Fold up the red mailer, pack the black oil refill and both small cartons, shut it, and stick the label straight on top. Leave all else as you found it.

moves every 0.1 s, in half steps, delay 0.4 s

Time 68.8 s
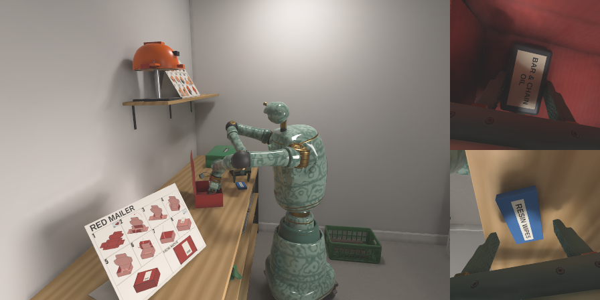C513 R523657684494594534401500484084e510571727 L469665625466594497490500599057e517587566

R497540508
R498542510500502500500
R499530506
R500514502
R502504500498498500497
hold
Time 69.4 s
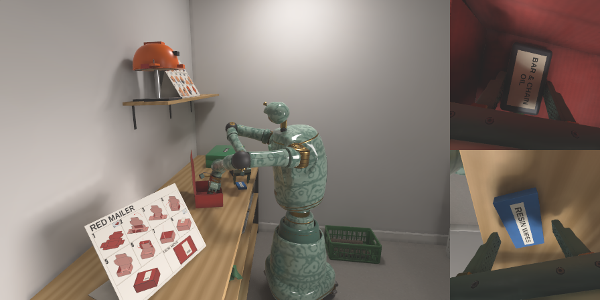C513 R523662685495594534401500484080e509575727 L469665625466594497490500599057e518587566

R500498500500500500472 L502504498500500500510
R500498500
hold
L500500500
R502496500 L500492500
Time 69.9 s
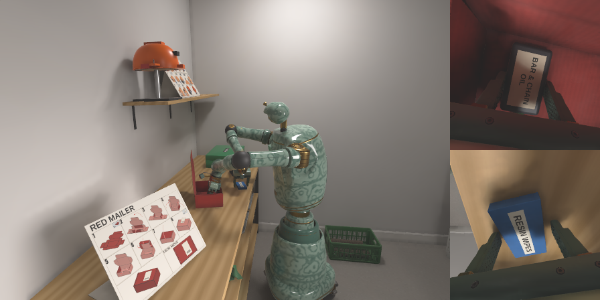C513 R523665686495594533401500484077e509576728 L469665625466594497490500599057e518587566

R502478498500500500490 L502454500
R501458496 L502408500
R501446496 L502384500
R501446496 L502390500
R502456498 L502430500
R502470498
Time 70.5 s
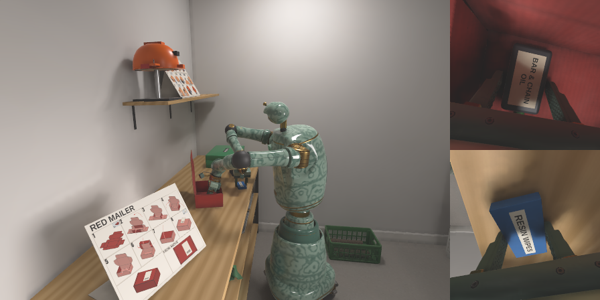C513 R522664686495594534401500485056e509575728 L469662625466594497490500599067e518585565

R502484500
hold
hold
hold
R466490475500502500500 L538482470e519476467
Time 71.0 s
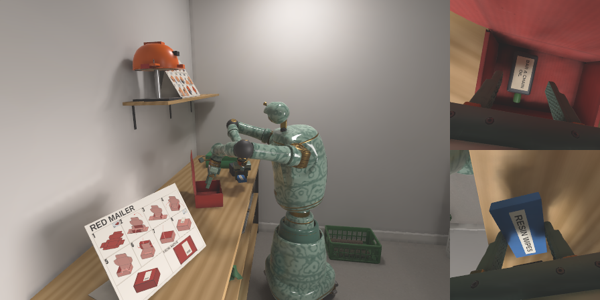C513 R523652685495594534401500485056e512567729 L470642625466594497490499599067e520573564

R430480450 L578466442
R414474436500502502500 L598458425
R412474438500502502500 L598462425498500500500
R412476440 L597464429
R412476440498502502500 L599462429
